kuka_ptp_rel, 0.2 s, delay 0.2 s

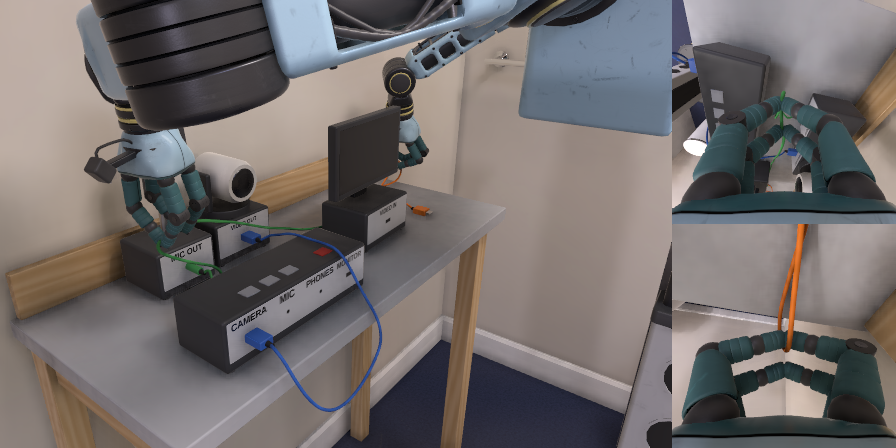R joints 86 44 -123 74 82 -60 26, 530 -364 30, 5 -23 -97, 98 20 0, 0, tips 18 -4 108, 19 5 108, -19 5 108, -19 -4 107. L joints 56 71 -65 105 83 -81 -137, 449 330 142, 2 -11 -99, 98 21 0, 0, tips 18 2 131, 19 -7 132, -19 -7 131, -19 5 132. Torso joints 757. Base. Camera -85 693 417, 56 -73 -40, -79 -61 0

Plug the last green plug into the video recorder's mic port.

R: PTP_REL {A1 2.48, A2 1.73, A3 -0.14, A4 4.18, A5 -1.25, A6 -2.56, A7 2.23}
R: GRIP(0.5)
